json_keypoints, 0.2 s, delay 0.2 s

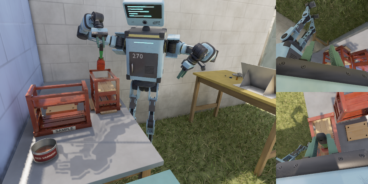R 436 -237 1271, 37 27 -89, 58 -82 -1, 26. L 417 330 1103, -22 -43 -88, 90 -44 -1, 42. Base. Camera 1518 285 1402, -91 -20 -37, -23 97 4
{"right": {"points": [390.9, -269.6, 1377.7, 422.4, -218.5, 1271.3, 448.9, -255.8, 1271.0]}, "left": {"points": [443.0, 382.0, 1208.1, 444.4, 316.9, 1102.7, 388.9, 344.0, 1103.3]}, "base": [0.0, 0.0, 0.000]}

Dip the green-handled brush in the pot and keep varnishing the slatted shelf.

{"right": {"points": [408.9, -256.8, 1363.1, 447.0, -217.0, 1256.1, 458.6, -233.3, 1256.0]}, "left": {"points": [443.0, 382.1, 1208.0, 444.4, 317.0, 1102.6, 388.9, 344.1, 1103.2]}}
